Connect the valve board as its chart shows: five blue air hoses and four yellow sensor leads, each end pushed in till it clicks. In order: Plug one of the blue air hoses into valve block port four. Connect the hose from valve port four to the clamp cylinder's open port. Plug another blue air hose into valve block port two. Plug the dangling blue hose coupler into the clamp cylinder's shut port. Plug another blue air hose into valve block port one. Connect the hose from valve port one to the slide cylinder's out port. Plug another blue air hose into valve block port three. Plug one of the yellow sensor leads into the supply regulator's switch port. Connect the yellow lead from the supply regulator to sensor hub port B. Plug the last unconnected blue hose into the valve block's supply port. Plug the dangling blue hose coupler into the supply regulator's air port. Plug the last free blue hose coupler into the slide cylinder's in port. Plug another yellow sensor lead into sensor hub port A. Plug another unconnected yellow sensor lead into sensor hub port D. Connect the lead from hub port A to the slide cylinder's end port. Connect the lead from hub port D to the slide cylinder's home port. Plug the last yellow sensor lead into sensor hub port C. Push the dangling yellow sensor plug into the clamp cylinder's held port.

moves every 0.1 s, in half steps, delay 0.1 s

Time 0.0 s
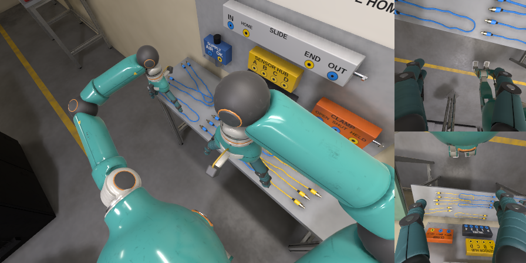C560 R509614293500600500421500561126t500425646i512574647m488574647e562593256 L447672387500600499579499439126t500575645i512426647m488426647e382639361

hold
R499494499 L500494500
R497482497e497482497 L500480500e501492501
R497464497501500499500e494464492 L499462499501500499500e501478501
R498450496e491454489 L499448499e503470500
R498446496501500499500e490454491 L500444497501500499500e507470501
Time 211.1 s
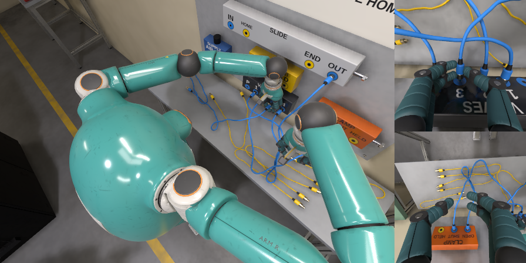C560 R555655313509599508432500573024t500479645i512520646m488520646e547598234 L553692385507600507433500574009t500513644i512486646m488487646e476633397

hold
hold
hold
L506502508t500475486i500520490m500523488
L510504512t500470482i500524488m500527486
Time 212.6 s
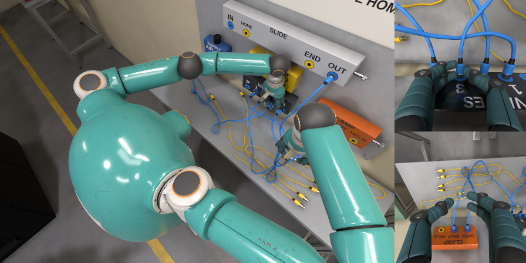C560 R554655313509599508432500573024t500479645i512520646m488520646e547598234 L555692387506600506434500575008t500512644i512487646m488488646e478632393

L499504501
L496502499
L496502499
hold
hold
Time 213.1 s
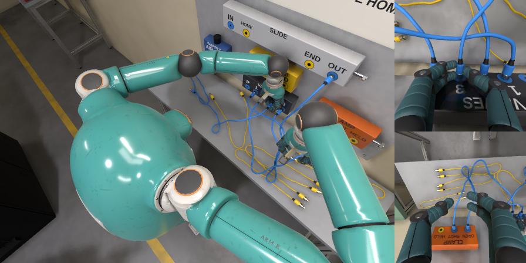C560 R555655313509599508432500573024t500479645i512520646m488520646e547598234 L555692386507600507433500574008t500512644i512487646m488488646e477633396

Lt500476487i500520491m500520490
L499500499t500492497i500507498m500507498
L488486489t500501500i500499500m500499500
L473470476499498501500t500502500i500498500m500498500
L456456474499488501500t500504500i500496500m500496500e478484545
L444450481499478501500t500507501i500494500m500493500
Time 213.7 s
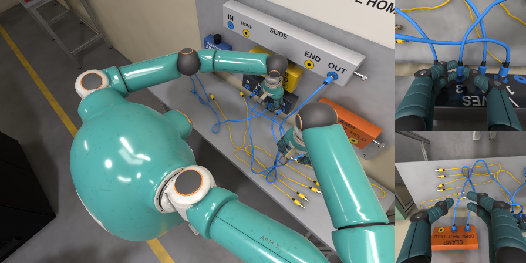C560 R555655313509599508432500573024t500479645i512520646m488520646e547598234 L551687383507600506432500573009t500513644i512486646m488487646e475631402

L437460494497470500500t500506501i500495500m500494500
L437476507497466500500t500505501
L436490517497464503500i500498501
L434496521497462503500t500502501
L435504527497462500500
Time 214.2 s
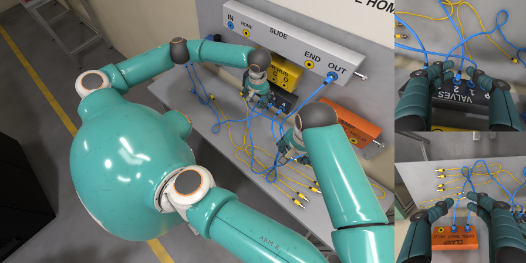C560 R555655313509599508432500573024t500479645i512520646m488520646e547598234 L534680384504600507414500550023t500520645i512480646m488480646e465632416

L438508530497464500500e453506549
L442514531497464500500t500501500e453494546
L445520531497464500500e452500540
L443526532499464501500
L446530532499464501500
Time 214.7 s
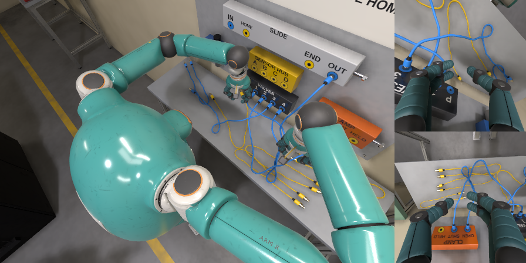C560 R555655313509599508432500573024t500479645i512520646m488520646e547597234 L518683393503600507402502518024t500522645i512480647m488480646e452635429

L449530535497464500500
L451532536497464500500
L452534535497464500500
L453536533499464499500
L455538535499464499500
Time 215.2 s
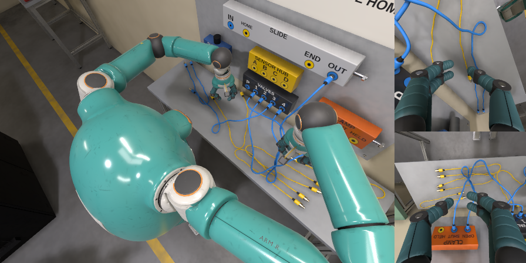C560 R555655313509599508432500573024t500479645i512520646m488520646e547598234 L505692402501600505401502484025t500522645i512480647m488480646e437641436

L455540535499462499500
L456540533499464499500
L458544532500464500500
L459550530500468500500
L464554527499474499500
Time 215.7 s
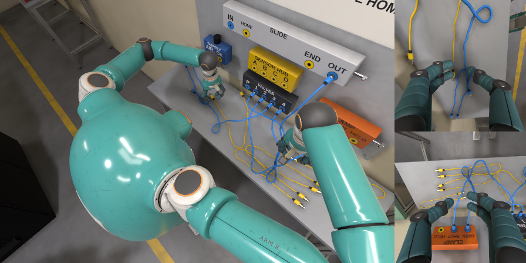C560 R555655313509599508432500573024t500479645i512520646m488520646e547598234 L494702411500600505411503454025t500522645i512480647m488480646e426647439

L474550520499482499500
L486540512500492500500
L493522505
L497510500
hold
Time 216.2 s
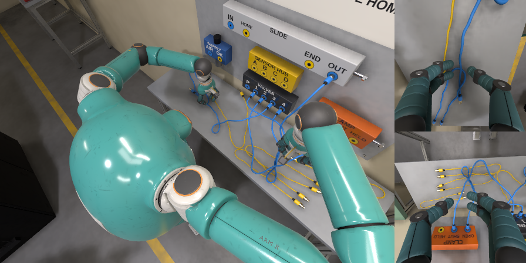C560 R555655313509599508432500573024t500479645i512520646m488520646e547598234 L488713415500600504418503442025t500522645i512480647m488480646e418652439

hold
hold
L501512499t500499500i500501500
L504526498500498500500t500496499i500504499m500502500
L506534497t500497500i500503500
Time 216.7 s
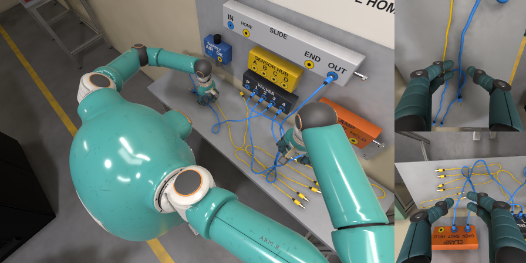C560 R555655313509599508432500573024t500479645i512520646m488520646e547597234 L488715415500600504418503442024t500521645i512480647m488480646e418653439

L506534497t500497499i500502499
L503534497500498500500t500493498i500505499m500505499
L500530500t500499500i500501500m500500501e500508497
L500522500t500496499i500503499m500503499
L499514501t500502502i500499501m500500501
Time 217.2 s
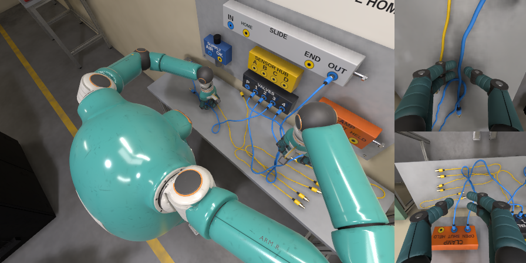C560 R555655313509599508432500573024t500479645i512520646m488520646e547598234 L489724414500600504419503441015t500516644i512485646m488483646e419657437

L500510500t500498500i500502500m500503499
L500504500t500494498i500505499m500506499
Lt500502501i500499501m500500501
Lt500499501i500502501m500502501
Lt500499502i500502501m500503501
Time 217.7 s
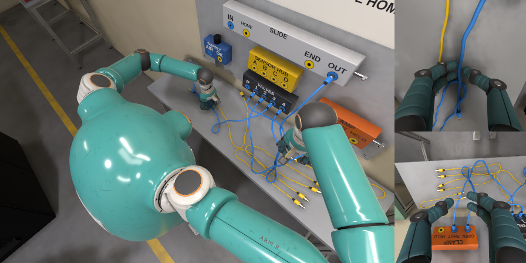C560 R555655313509599508432500573024t500479645i512520646m488520646e547598234 L489725414500600504419503441009t500513644i512487646m488486646e419657437

Li500504500m500505500
Lt500497501i500505500m500505500
Lt500496500i500505500m500505500
Lt500496500i500504500m500505500
Lt500495500i500505500m500506500
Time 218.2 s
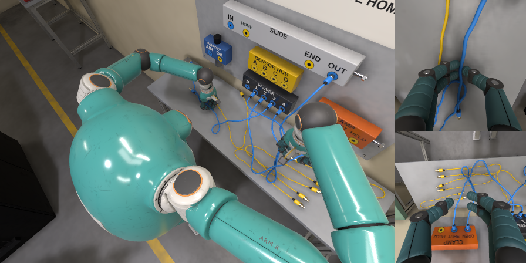C560 R555655313509599508432500573024t500479645i512520646m488520646e547598234 L489725414500600504419502441002t500511646i512492647m488491647e419657437

Li500506500m500507499
Lt500499500m500508499
Lt500499499i500507499m500505499
Lt500492497i500506497m500507497
Lt500486495i500509496m500510495
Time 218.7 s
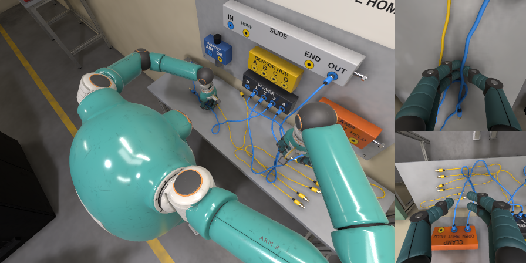C560 R555655313509599508432500573024t500479645i512520646m488520646e547598234 L489725414500600504419503441001t500512647i512495648m488494648e419657437

L499502499t500482492i500512494m500513493
L500482494i500512494
L501460490m500512494
L504440487
L502434483
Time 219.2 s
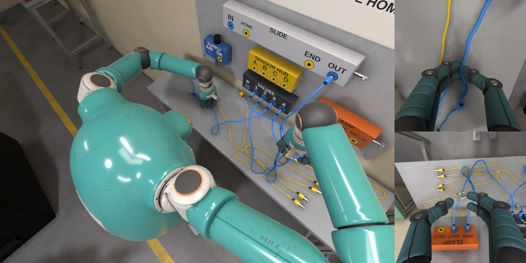C560 R555655313509599508432500573024t500479645i512520646m488520646e547598234 L489717413500600505419503441000t500511646i512494648m488495647e420655438

L502434480
L500434479500496500500
L500436476500490500500
L499438472499484501500
L499440469499480501500
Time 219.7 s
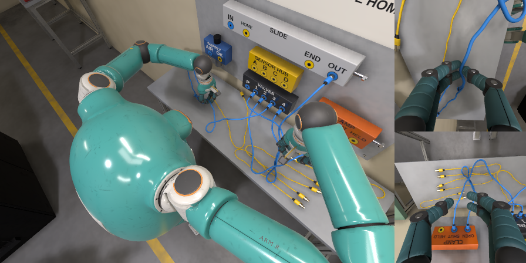C560 R555655313509599508432500573024t500479645i512520646m488520646e547598234 L489700406500600505424503436000t500510646i512494647m488495647e423648439

L500442467500480500500e526462504
L499452472500482500500e523450507
L499464480499486501500e516462504
L499480489e510478501
L501490496500498500500e504484501
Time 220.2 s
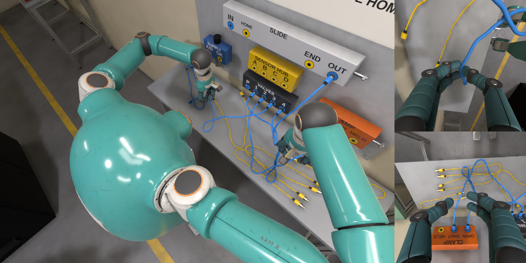C560 R555655313509599508432500573024t500479645i512520646m488520646e547597234 L489688400499600504433503426000t500510646i512494647m488495647e428639440

Le501490501
hold
hold
hold
hold
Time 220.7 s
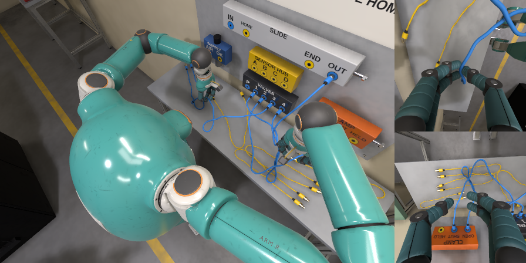C560 R555655313509599508432500573024t500479645i512520646m488520646e547598234 L489688400499600505433503426000t500510646i512494647m488495647e428638440

hold
hold
hold
hold
hold
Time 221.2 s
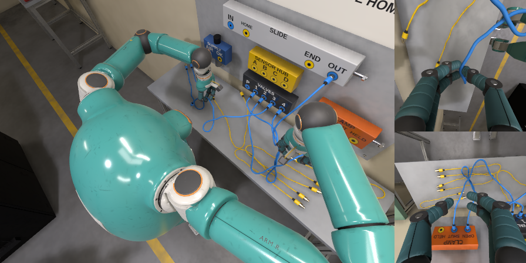C560 R555655313509599508432500573024t500479645i512520646m488520646e547598234 L489688400499600505433503426000t500510646i512494647m488495647e428638440

hold
hold
hold
hold
hold
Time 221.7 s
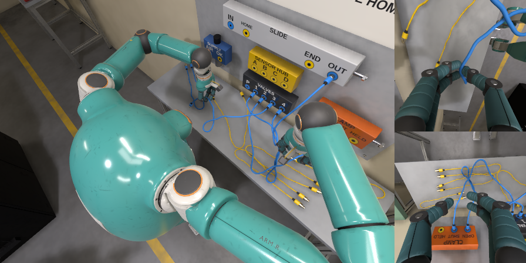C560 R555655313509599508432500573024t500479645i512520646m488520646e547598234 L489688400499600505433503426000t500510646i512494647m488495647e428638440

hold
hold
hold
hold
hold
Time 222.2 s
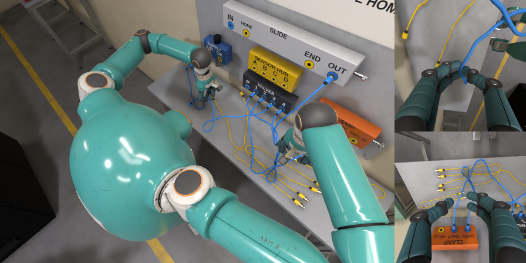C560 R555655313509599508432500573024t500479645i512520646m488520646e547598234 L489688400499600505433503426000t500510646i512494647m488495647e428638440

hold
hold
hold
hold
hold
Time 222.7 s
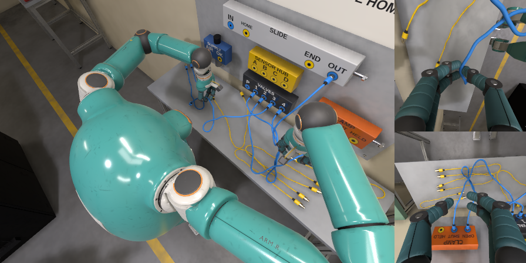C560 R555655313509599508432500573024t500479645i512520646m488520646e547598234 L489688400499600505433503426000t500510646i512494647m488495647e428638440

hold
hold
hold
hold
hold
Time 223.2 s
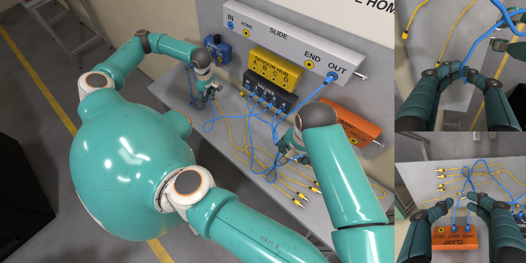C560 R555655313509599508432500573024t500479645i512520646m488520646e547598234 L489688400499600505433503426000t500510646i512494647m488495647e428638440

hold
hold
hold
hold
L497520497500502500500
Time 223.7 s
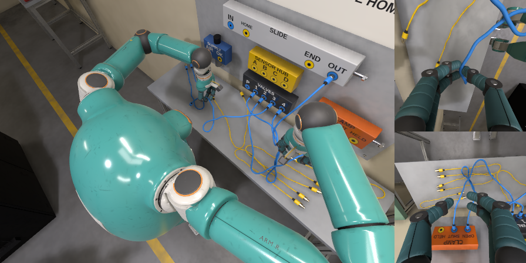C560 R555655313509599508432500573024t500479645i512520646m488520646e547598234 L489688400499600505433503426000t500510646i512494647m488495647e428638440

L494540495500504500500
L491554492500506500500
L491560492500506500500
L491562492500508500500
L490564493500508500500
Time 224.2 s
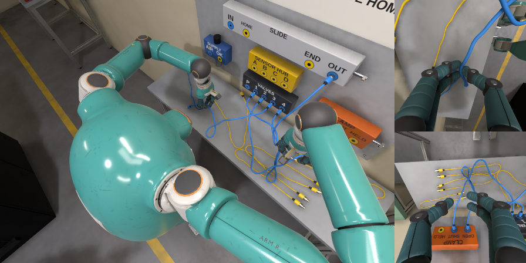C560 R555655313509599508432500573024t500479645i512520646m488520646e547598234 L487702398500600504429503429000t500510646i512494647m488495647e426646439

L488562495500506500500
L488562495
L488562495500502500500
L488560495
L489552498
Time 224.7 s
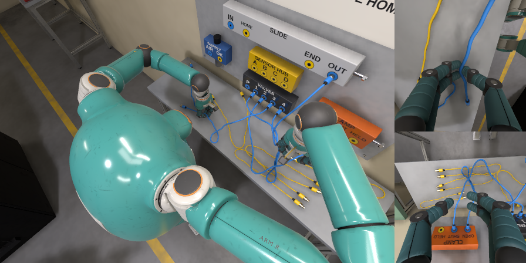C560 R555655313509599508432500573024t500479645i512520646m488520646e547598234 L483719397499600504427502432000t500510646i512494647m488495647e423655437

L493538499t500485493
L496522499t500491495i500506496m500505496
Lt500503499i500494499m500493499
Lt500511500i500487500m500486500
Lt500513500i500486500m500485500
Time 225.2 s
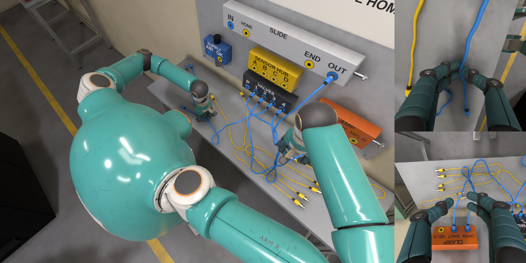C560 R555655313509599508432500573024t500479645i512520646m488520646e547598234 L482724396500600504427503432006t500513645i512489646m488490646e421657436

Li500489500
Lt500504500i500495500m500495500
hold
L499496501
L499476501
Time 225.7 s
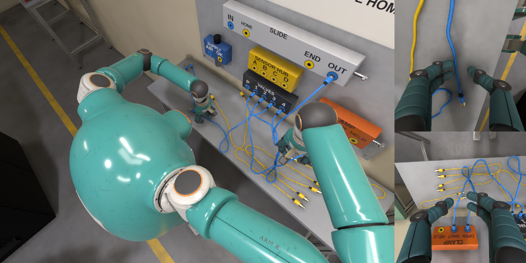C560 R555655313509599508432500573024t500479645i512520646m488520646e547598234 L482724396500600504427503432025t500522645i512479647m488480646e421657436

L502454504e506470511
L507444520500502500500
L510448539500506500500
L514468559501512501500
L519488574501516501500
